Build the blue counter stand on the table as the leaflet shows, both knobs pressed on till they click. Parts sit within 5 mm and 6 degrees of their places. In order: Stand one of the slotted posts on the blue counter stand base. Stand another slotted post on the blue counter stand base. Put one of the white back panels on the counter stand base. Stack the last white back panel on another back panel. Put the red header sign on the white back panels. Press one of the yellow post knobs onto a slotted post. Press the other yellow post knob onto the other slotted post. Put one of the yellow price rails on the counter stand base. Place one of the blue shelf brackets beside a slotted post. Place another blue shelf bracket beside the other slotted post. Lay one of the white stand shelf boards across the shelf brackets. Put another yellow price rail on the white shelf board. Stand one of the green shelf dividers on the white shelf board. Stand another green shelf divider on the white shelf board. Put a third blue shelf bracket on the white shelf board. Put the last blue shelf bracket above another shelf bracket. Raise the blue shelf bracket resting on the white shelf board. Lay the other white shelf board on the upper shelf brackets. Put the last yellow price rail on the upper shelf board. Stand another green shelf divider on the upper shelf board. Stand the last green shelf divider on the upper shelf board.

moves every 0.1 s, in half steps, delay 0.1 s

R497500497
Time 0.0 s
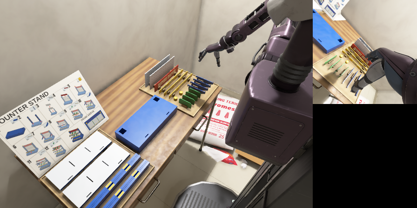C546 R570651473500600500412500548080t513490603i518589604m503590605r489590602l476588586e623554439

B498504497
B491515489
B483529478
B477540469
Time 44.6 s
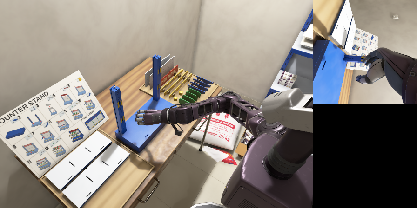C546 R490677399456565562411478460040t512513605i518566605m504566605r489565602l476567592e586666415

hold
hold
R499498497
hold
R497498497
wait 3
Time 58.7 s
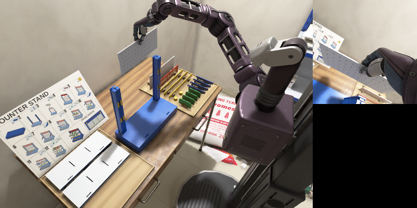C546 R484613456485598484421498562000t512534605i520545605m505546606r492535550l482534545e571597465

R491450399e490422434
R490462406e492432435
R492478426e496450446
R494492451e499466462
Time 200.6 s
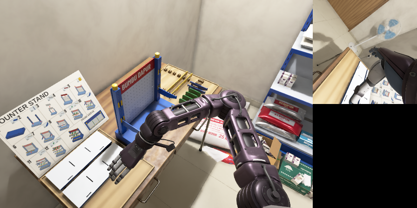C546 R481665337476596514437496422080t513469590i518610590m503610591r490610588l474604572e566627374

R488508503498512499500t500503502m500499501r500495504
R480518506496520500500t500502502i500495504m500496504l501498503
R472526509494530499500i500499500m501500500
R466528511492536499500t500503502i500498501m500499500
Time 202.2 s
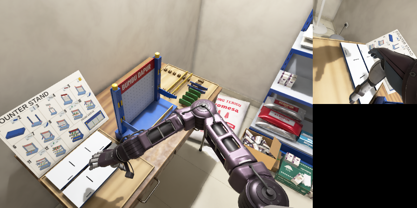C546 R456687345492599510401491505080t513474594i518605594m503605595r489606592l475601575e544635370

R464530512494540499500e458524481
R461534513492540499500e459524479
R460532515492538499500e456522476
R462532516494538499500e454516475
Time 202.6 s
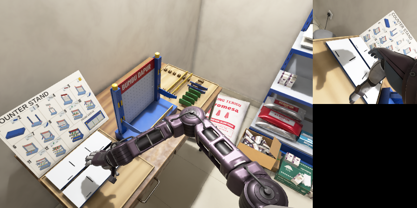C546 R448694348495600506406494533080t513474594i518604594m503605595r489606592l475601575e535640366

R464534517494536499500e455518473
R467530514494532499500
R475524511496524500500
R487520505499514502500
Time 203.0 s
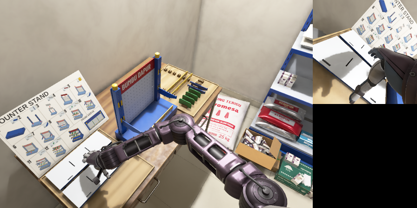C546 R441701352498600501417497555080t513474594i518604594m503605595r489606592l475601575e526643361

R495516502499506502500
R498512499
R501508498
R501504498
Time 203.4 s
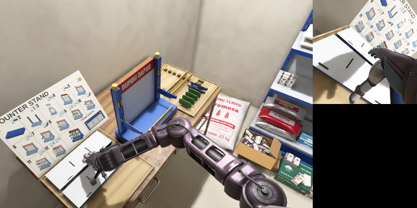C546 R440704352497600501419497559080t513474594i518604594m503605595r489606592l475601575e524646359

hold
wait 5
R503496499
hold
hold
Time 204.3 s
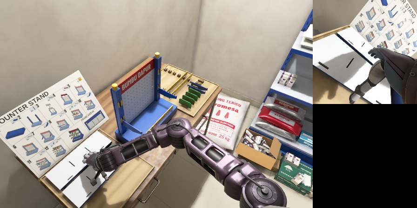C546 R440704352497600501419497559080t513474594i518604594m503605595r489606592l475601575e524646359

hold
R500514496
R502526495502502501500
R502532495
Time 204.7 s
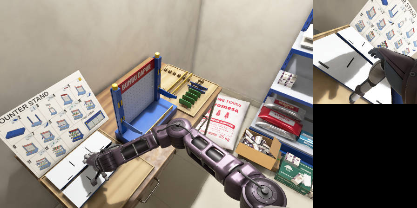C546 R440705352497600501419497559080t513474594i518604594m503605595r489606592l475601575e524647359

R502526496
R501522498
R502518496
R505514494
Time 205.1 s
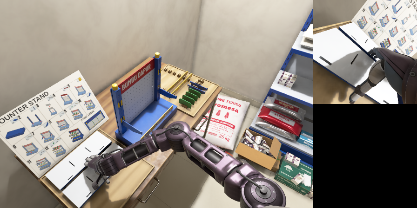C546 R440711352497600501420496559080t513474594i518604594m503605595r489606592l475601575e524650358

R509512491
Rm501496502
Rm501494503
R503506497m501493504
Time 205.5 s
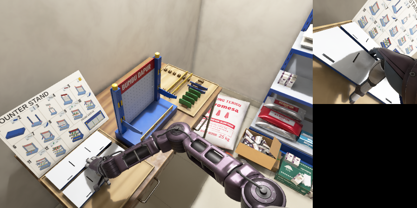C546 R441712351495600502420495559080t513474594i518605594m503611592r489606592l475601575e524651358

Rm501492504
Rm501491505
R503504497t500504502i500496503m500485509r500495504l501497503
R503500497t500504503m500486509
R503500497i500500501m500491505r500495504l501497503
R502500496t500501501i500501499m500499500r500499500l501496504
hold
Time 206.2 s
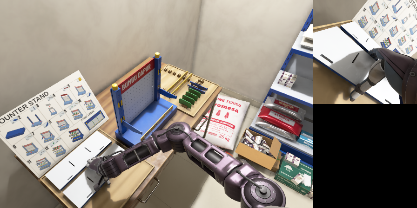C546 R441712351496600502420496559080t513478596i518603596m503601599r490602596l476598577e525651358

Rt500501501m500501499
Rt500502502l500499501
Rt500503502
R501498498i500499501m500499501
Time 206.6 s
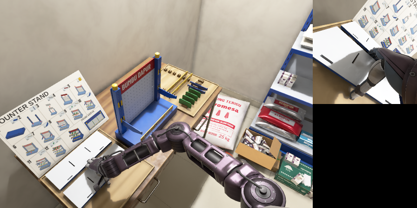C546 R441712351497600501420496559080t513479598i518604594m503603597r489602595l477595581e524651358

Rt500506502i500495502m500497501
Rt500499499i500494504m500495503r500496503l500497502
Rt500501501i500490507m500495504
Ri500503499m500501500r500496503
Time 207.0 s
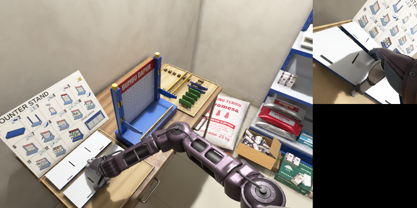C546 R441712351496600501420496559080t513482599i518601597m503600599r489601596l477593582e524651358

Rt500502501i500504497r500495503
Rt500507502i500494502m500496501r500494504l500498501
Rt500521505i500484506m500490503r500496502
Rt501534506i499478508m500487504r500493502
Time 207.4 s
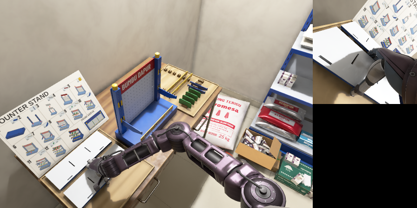C546 R441712351496600501420496559080t513484600i518599598m503599600r489598599l477591583e524651358

Rm500490502r500491503
Rt501534505m500490502r500493502l500500501
hold
hold
Rt500532505r501494502
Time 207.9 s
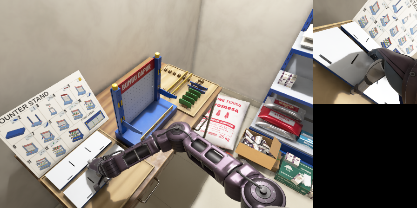C546 R442712351496600501419496559080t514485601i517597599m503597601r489597599l477590584e525651358

Rt499515504i500492503m500495501r501497501
R501498498t499500500i501500500m500501500r500501500l500501499
Rt498498499i500502499m500503499r500503498l500503498
Rt499496498i500504497m500504497r500504497l500505496
Rt499492495i500507494m500507494r500508494l500510492
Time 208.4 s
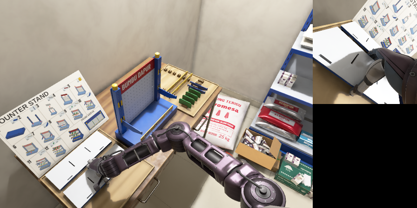C546 R442712351497600501420496559080t514483600i517599598m503599600r489599598l477591584e525651358

Rt499491494i500507495m500505496l499508493
Rt498494495i500503498
Rt499498498l499504496
R504500495m501501500
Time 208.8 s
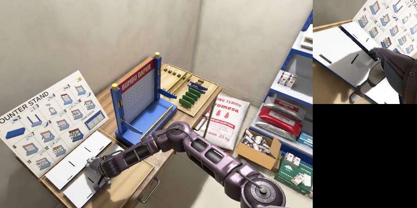C546 R442712351497600501420496559080t513474594i517606593m503604596r489606592l476598578e525651358

R508502493
R510502492
R507502494
Rr501499500
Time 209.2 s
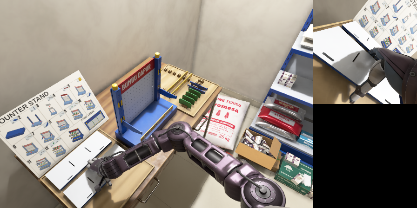C546 R443712350496600501420496559080t513474594i517605594m504605596r489606592l476600576e525651358

hold
R501500498
Ri501499501
hold
Rt500504503m500494504r500496503l501495505
Rt500505503i499500500
Rt500504503m500499500r500498502
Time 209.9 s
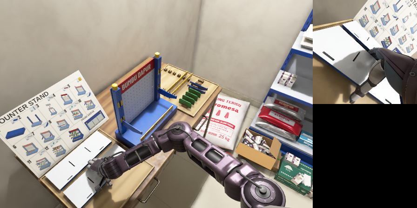C546 R443713350496600501420496559080t512475595i518606594m504605596r490605593l476599577e525651358

Rr500502499
Rt500501501
Rt500501501i501500500
Rt500501500i501497502m500498501r500499501
Rt501512504i500491505m500494503r500497501
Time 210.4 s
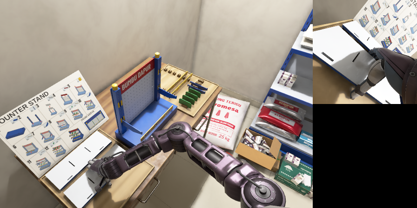C546 R443713350497600501420496559080t512480598i517605594m504604596r490605593l477595580e525651358

Rt500502501i500494504m500495503r500494504
Rt500503502i500498501m500499500r500495504
Rt500512504i500493503m500497500
Rt501528506i499488505m500494501r500498501
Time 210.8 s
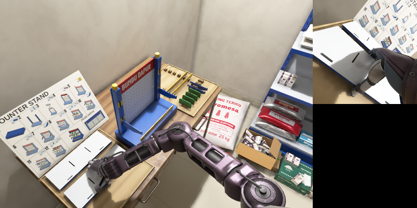C546 R443713350496600501420496559080t513483599i518601597m504601598r490600596l477595580e525651358

Rt502532505i499485505m500492502r500494502
Ri499483506m500491503r500492503l500499501
Rt501529504i500482506m500490503
hold
Rt499529504
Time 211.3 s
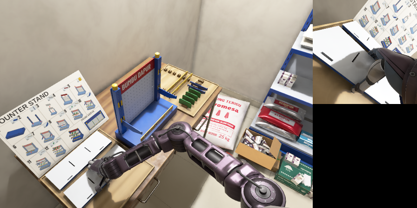C546 R443713350496600501420496559080t514488601i517600597m503600598r490599597l477594581e525651358

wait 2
Rt499520504i500488505m500493502r500495502
Rt500506502i500497502m500498501r500499501
R499498497t500499499i500501499m500501499r500501499l500501499
Rt501497498i500503497m500504497r500503497l500503497
Rt500496498i500504497m500504497r500504497l500504496
Rt500498499l500504497
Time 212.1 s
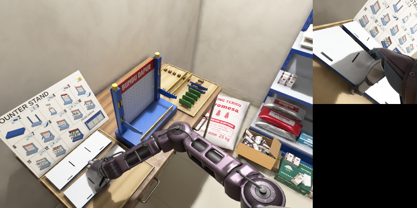C546 R443713350496600501420496559080t514485600i517602595m503602597r489601595l477594581e525651358

Rt499496498i500500501m500501500r500504497l500504497
Rt499494497i500499501l499506494
Rt498493496m500501500
Rt499494497l499504496
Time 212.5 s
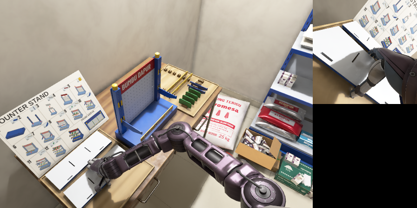C546 R443713350497600501420496559080t513479597i517604595m503604596r489606592l476599577e525651358

Rt500496497i500501499
Rl500501499
hold
R503500497
R503502497
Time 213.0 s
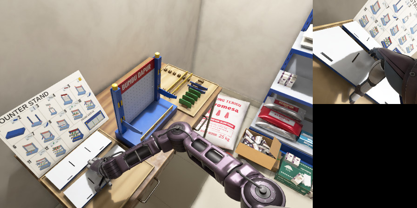C546 R443713350497600501420496559080t513474594i517605594m503605596r489606592l475602574e525651358

R503504497
R501502498
hold
hold
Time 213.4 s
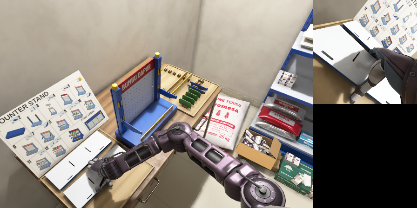C546 R443713350497600501420496559080t513474594i517605594m503605596r489606592l475602574e525652358

Rm500499501r500499501l500499501
Rt500504503i500496504m500495504r500495504l501495504
Rl501496504
Ri500495504m500495504r500494504l501496503
Rt500502502i500499500m500498501r500495503l500497503
Rt500502501m500499499
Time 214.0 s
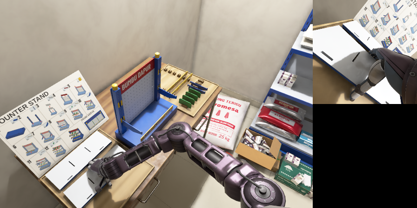C546 R443713350496600501420496559080t513477596i517603596m503601599r489601596l476597578e525652358

Rt500502501m500500499
Rt500503502r501500500
Rt500506503i500494503m500497502r500499501
Rt500518506i500488506m500493503r500497501l500497502
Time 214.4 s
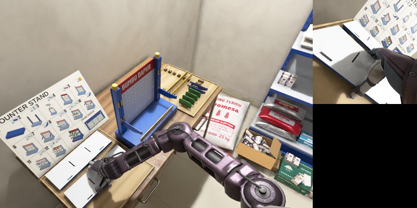C546 R443713350497600501420496559080t513480598i517602596m503600599r489598597l476595581e525652358

Rt501532507i500482507m500490503r500495502
Rt502532506i500483506m500490502r500494502
Rt501532505i500481506m500489502l500498501
Rt500528505i500482506
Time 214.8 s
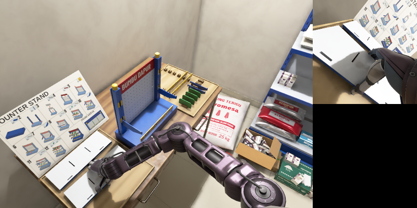C546 R443713350496600501420496559080t514486600i517599598m503598600r490597598l476592583e525652358

Rt499525505i500483506
Rt498522504i500485505m500491502
Rt498525505i500484506m500490503
R501498498t499530505i500482506m500489503r501495502
R501494498t499531505i500482506
R501486498t499532505r501495502
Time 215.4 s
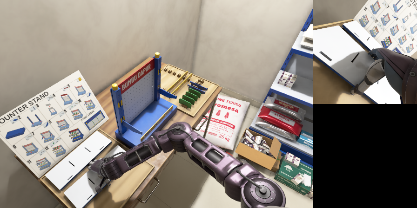C546 R443713350496600501420496559080t513485600i517598598m503597601r490597598l476590583e526652358

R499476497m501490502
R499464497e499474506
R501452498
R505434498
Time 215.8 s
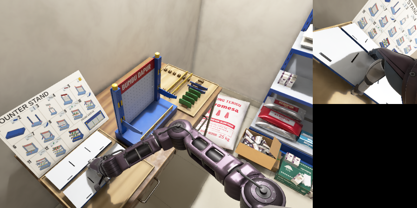C546 R443709350497600501420496559080t513486601i518598599m503597601r490597598l476590583e526649359

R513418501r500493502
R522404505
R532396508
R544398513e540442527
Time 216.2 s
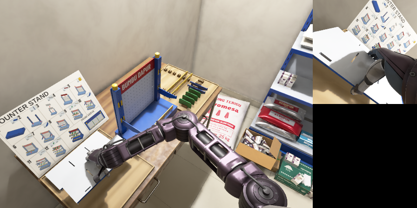C546 R446692351496600501420496559080t513486601i518598599m504597601r490597598l476590583e529642362

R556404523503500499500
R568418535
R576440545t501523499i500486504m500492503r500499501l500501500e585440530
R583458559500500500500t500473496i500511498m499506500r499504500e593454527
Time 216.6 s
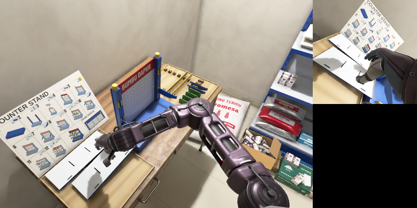C546 R458674357496600503420495559056t512515605i517581604m504587603r490590600l476590583e539632368

R565476551t500468496e577482519
R534490526e540502509
Re508500501
hold
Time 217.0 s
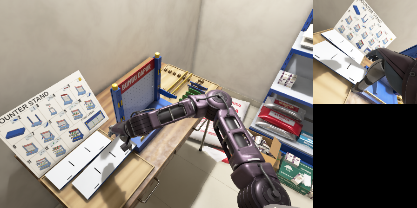C546 R468669365496600502420495559080t513488602i517592602m503593603r489594600l476591583e554626372

hold
hold
R488518492503500499500t500494497i500510494m500510494r500508495l500506495
R469540486504502495500t502487492i500513492m500512492r500512491l499510491
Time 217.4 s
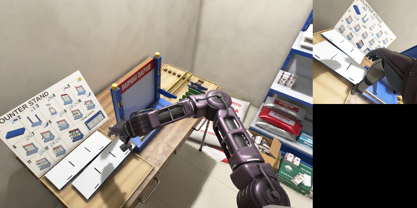C546 R468670365496600503420495559080t512486601i517593602m503594603r489595600l476592583e553626372

R449566481508502493500m500511493
R437580480511504490500t500493494i500505496l499506494
R430588480513504491500
R433586479510502493500e411532460
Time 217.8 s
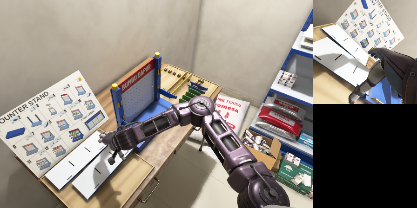C546 R458684362502600508421497561080t514473594i517605594m503606595r489606591l475602574e541630369

R447572481506502496500t499500500e435532464
R465552486505502498500e453528472
R482534492
R495520498
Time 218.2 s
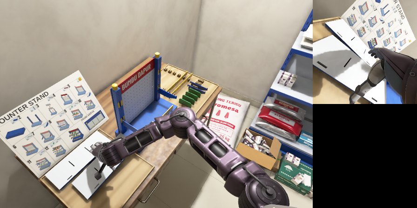C546 R448698359506599513421497562080t513473593i517605594m503606595r489606591l475603573e527636362

R500508500
R501506498
R500504496
hold
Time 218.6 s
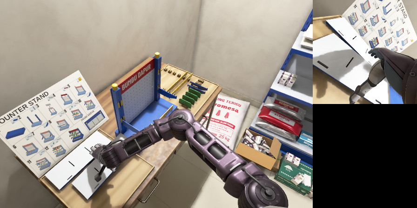C546 R447700359506599513421496562080t512473593i517605594m503606595r489606591l475603573e526638361

hold
hold
R503512499
R503526499
R501532498
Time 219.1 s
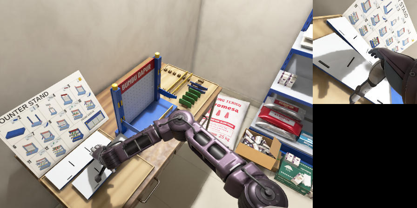C546 R447702359506599513421497562080t512473593i517605594m503606595r489606591l475603573e526639361

R501528498
R502524496
R503520497
R504514495
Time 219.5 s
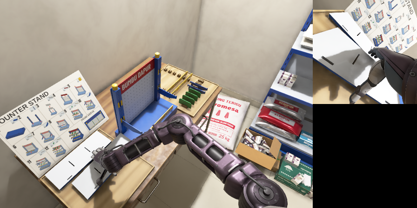C546 R447707359506599513421497562080t512473593i517605594m503606595r489606591l475603573e525642360

R507510494
hold
hold
hold
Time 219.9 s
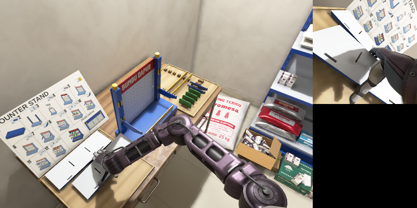C546 R448709359506599513421496562080t512473593i518606593m503606595r489606591l475603573e525644360

Rt500505503m500494504r500496503l501495505
hold
Rt500504503m500494504r500496503
Rt500501501m500500499r500496503l501496504
Rt500507504i500494504m500496501r500498501l500497502
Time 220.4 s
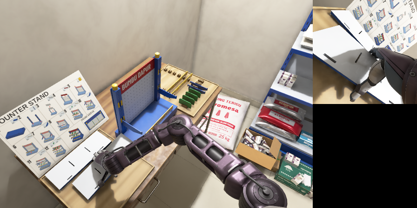C546 R448709359506599513421496562080t512477596i517606593m503602598r489603594l476598578e525644360

Rt501519508i500488506m500493502
Rt502530509i500483507m500489503r501496502
hold
Rt502527506i500484506m501488503r500495502l500499500
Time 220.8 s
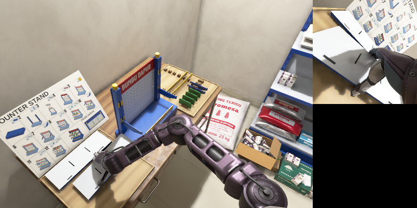C546 R448709359506599513421497562080t513484600i518601596m503600599r489601595l477593582e525644360

Rt501526506i499483506m501487504r500494503
Rm500486503
Rm500486503
hold
Rt501525505i500484506m501487503r500494503
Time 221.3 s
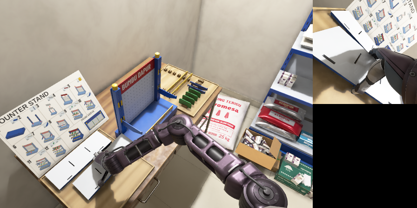C546 R448709359505599513421496562080t513487601i517599597m503599600r489599596l477590584e525644360

R501500498
R502496496
R502492496
R501486494t499525505m500489502r500494502
R501482492
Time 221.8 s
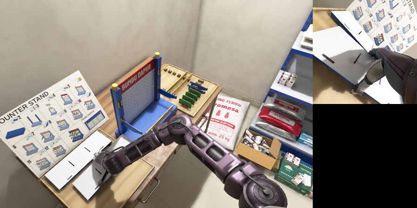C546 R449709358506599513421496561080t515486601i518599598m503597600r489598597l477590584e526643360

R503482488
R504486491t497526505i500486505
hold
hold
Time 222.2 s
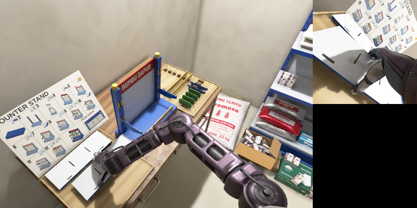C546 R449706357506599513421496562080t514485600i517598598m503597600r489597597l477590584e526642361

hold
R499486497
R499472497e499478502
R501460498t496526505m501489502
R502454496
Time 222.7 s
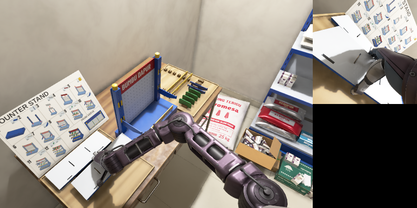C546 R449704357506599513421497562080t514485600i517598598m503597600r489597597l477591584e526640361

R502452490
R505446485
R515432481499500502500
R528422486
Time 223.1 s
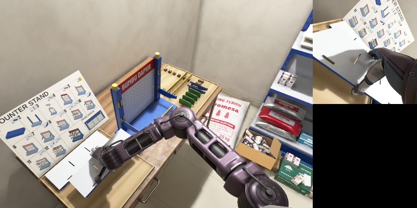C546 R449694356505599513421496562080t512485600i518598598m503597600r489598597l477591583e527635362

R546420505499498502500e544410520
R563428526499498502500t499525505e564404524
R574438549498498504500e589438531
R580454567497498503500e609480536
